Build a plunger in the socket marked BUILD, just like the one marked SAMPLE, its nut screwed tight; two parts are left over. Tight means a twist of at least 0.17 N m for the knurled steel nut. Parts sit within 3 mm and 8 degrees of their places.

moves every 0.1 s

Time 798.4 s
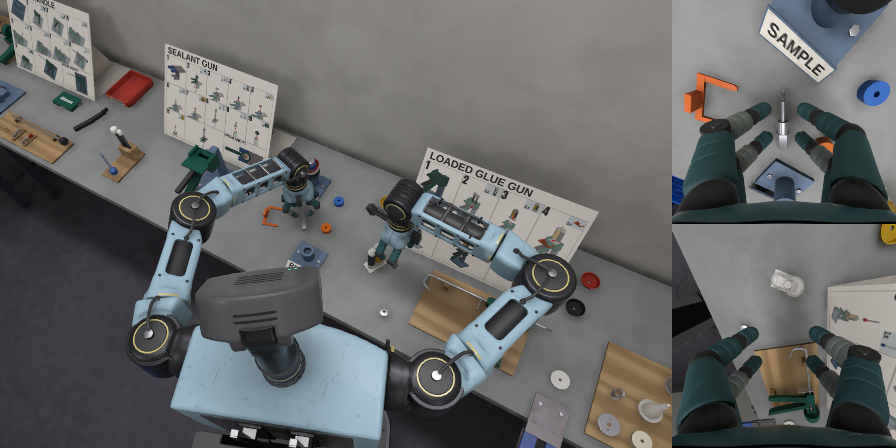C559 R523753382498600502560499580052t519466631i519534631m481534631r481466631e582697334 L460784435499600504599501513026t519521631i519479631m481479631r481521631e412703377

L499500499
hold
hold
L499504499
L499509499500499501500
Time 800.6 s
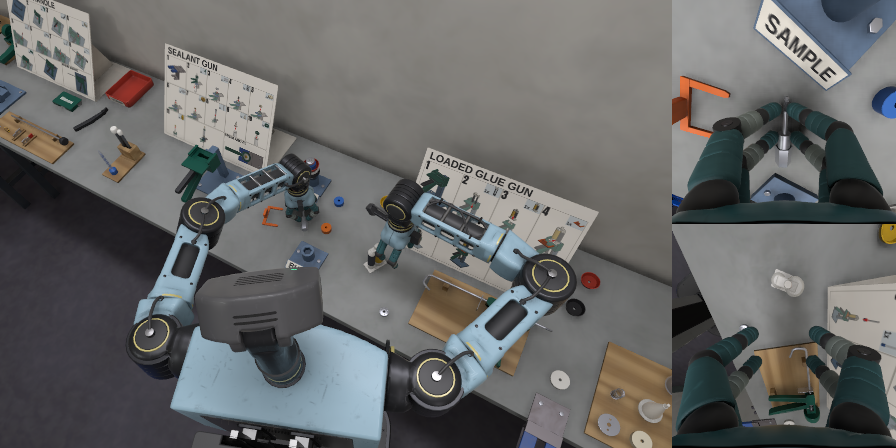C559 R523753382498600502560499580052t519466631i519534631m481534631r481466631e582697334 L459791436498600504599502514004t519510631i519490631m481487632r481515632e415708376

Lt500494497i500509496m500512495r500489495
hold
hold
hold
L499499498
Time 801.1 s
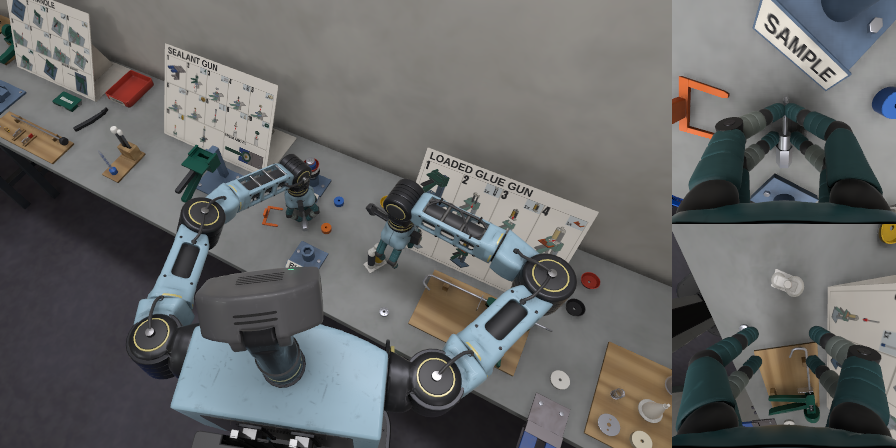C559 R523753382498600502560499580052t519466631i519534631m481534631r481466631e582697334 L460791436498600504599502514000t519507629i519494629m481488631r481514631e415708376

L499497498
L499494498
L499490499
L500487498
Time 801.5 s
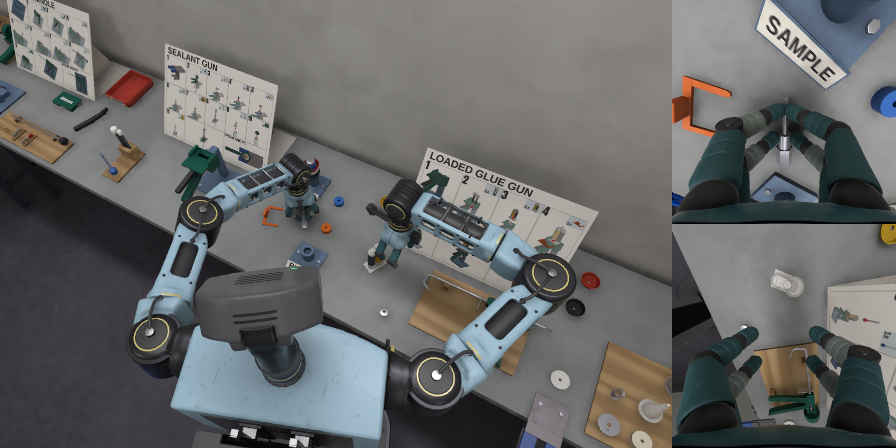C559 R523753382498600502560499580052t519466631i519534631m481534631r481466631e582697334 L459790436498600504599502514000t519507629i519494629m481488631r481514631e414707376

L500487498
L499489499
L499494499
hold
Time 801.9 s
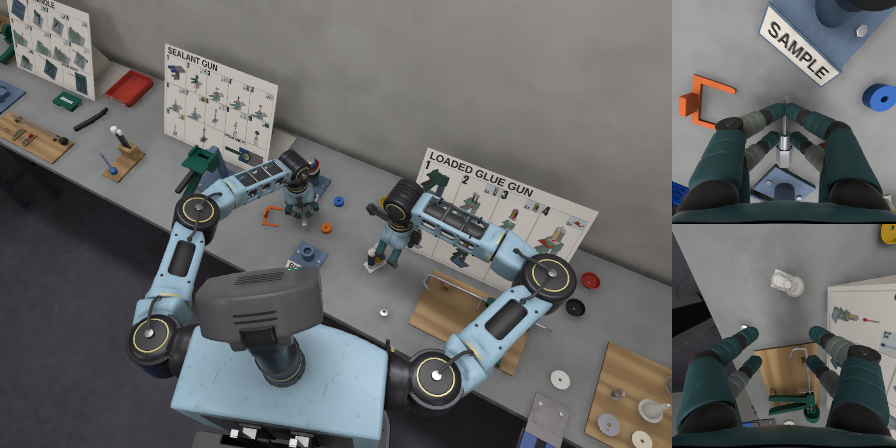C559 R523753382498600502560499580052t519466631i519534631m481534631r481466631e582697334 L459786436498600504599502514000t519507629i519494629m481488631r481514631e413705377

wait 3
L499498498
L499498497
hold
hold
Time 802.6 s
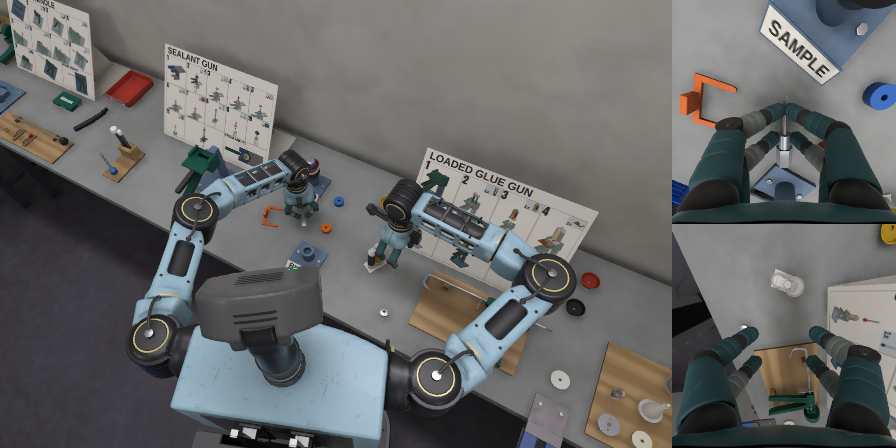C559 R523753382498600502560499580052t519466631i519534631m481534631r481466631e582697334 L459786435498600504599502514000t519507629i519494629m481488631r481514631e413705377

hold
L500496498501502500500
L500493498503504500500
L501488498506508500500
L501483497509512500500
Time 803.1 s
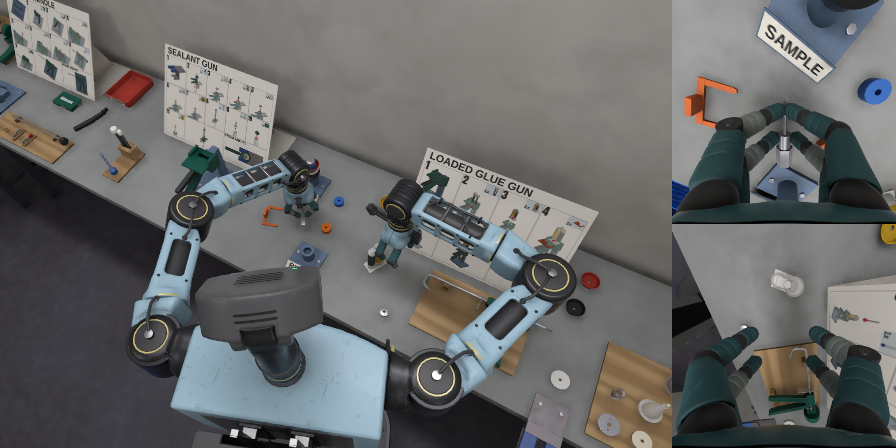C559 R523753382498600502560499580052t519466631i519534631m481534631r481466631e582697334 L460784435498600509600501508000t519507629i519494629m481488631r481514631e411703377

L501480496512515501500
L502478494513517500500
L503479493514518499500
L503479492515518498500e477478495
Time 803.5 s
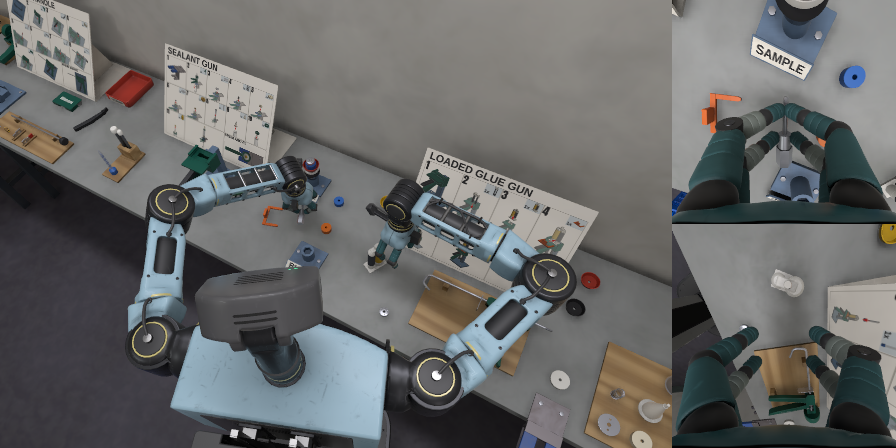C559 R523753382498600502560499580052t519466631i519534631m481534631r481466631e582697334 L461777434502597524599501489000t519507629i519494629m481488631r481514631e403696376

L502480492516518498500
L502480491516518497500
L501481489516518496500
L502482487515518495500
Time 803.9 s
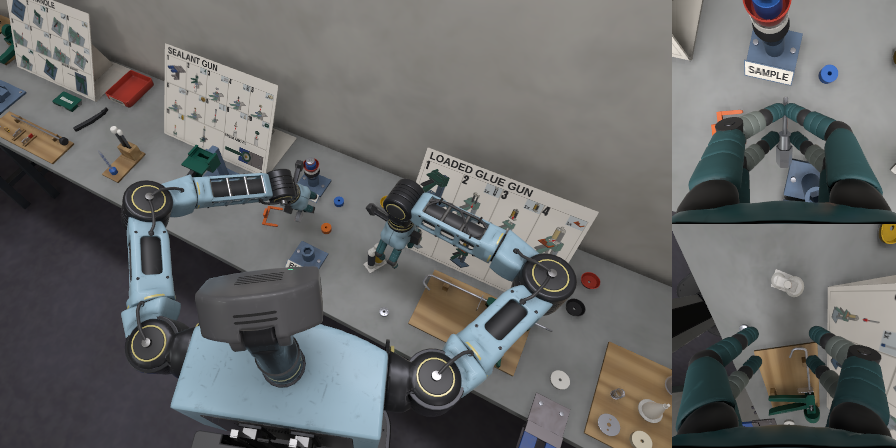C559 R523753382498600502560499580052t519466631i519534631m481534631r481466631e582697334 L461770432513590541595501468000t519507629i519494629m481488631r481514631e394689374

L501483485515517494500
L501484484515517493500
L501486483516516492500
L501487482515516491500
